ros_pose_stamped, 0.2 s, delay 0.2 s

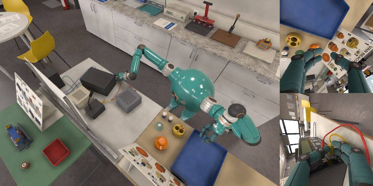R 517 -528 914, 43 -77 -48, -35 34 -87, 4, tips 0 2 139, 12 22 147, -12 24 148. L 402 377 1159, 47 0 -88, 69 61 37, 20, tips 0 19 146, 12 -18 146, -12 -18 146. Base. Camera 864 373 1931, -35 -48 -81, -83 56 3
right_pose: {position: {x: 0.5171, y: -0.5275, z: 0.9142}, orientation: {x: -0.273, y: 0.815, z: -0.503, w: 0.095}}
right_gripper: {position: 0.0042}
right_thumb: {thumb_x: 0.0000, thumb_y: 0.0016, thumb_z: 0.1394}
right_index: {index_x: 0.0115, index_y: 0.0217, index_z: 0.1466}
right_middle: {middle_x: -0.0115, middle_y: 0.0243, middle_z: 0.1476}
left_pose: {position: {x: 0.4022, y: 0.3773, z: 1.1592}, orientation: {x: 0.426, y: 0.871, z: 0.107, w: 0.220}}
left_gripper: {position: 0.0203}
left_thumb: {thumb_x: 0.0000, thumb_y: 0.0194, thumb_z: 0.1456}
left_index: {index_x: 0.0115, index_y: -0.0181, index_z: 0.1465}
left_middle: {middle_x: -0.0115, middle_y: -0.0180, middle_z: 0.1461}
base: {forward: 0.0000, left: 0.0000, turn_left: 0.000}

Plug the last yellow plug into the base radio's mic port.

right_pose: {position: {x: 0.5261, y: -0.5219, z: 0.9154}, orientation: {x: -0.274, y: 0.814, z: -0.503, w: 0.097}}
right_gripper: {position: 0.0000}
right_thumb: {thumb_x: 0.0000, thumb_y: 0.0148, thumb_z: 0.1314}
right_index: {index_x: 0.0115, index_y: 0.0115, index_z: 0.1437}
right_middle: {middle_x: -0.0115, middle_y: 0.0119, middle_z: 0.1442}
left_pose: {position: {x: 0.4025, y: 0.3776, z: 1.1589}, orientation: {x: 0.426, y: 0.871, z: 0.107, w: 0.220}}
left_gripper: {position: 0.0210}
left_thumb: {thumb_x: 0.0000, thumb_y: 0.0194, thumb_z: 0.1449}
left_index: {index_x: 0.0115, index_y: -0.0180, index_z: 0.1464}
left_middle: {middle_x: -0.0115, middle_y: -0.0184, middle_z: 0.1462}
